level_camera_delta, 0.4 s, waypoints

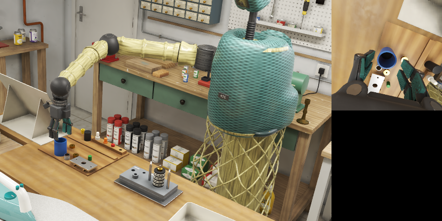R -405 925 1789, 0 100 0, 56 0 83, 70. Camera 1042, 4 39 92, 100 -9 0

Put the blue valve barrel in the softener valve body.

R501544500500500500500
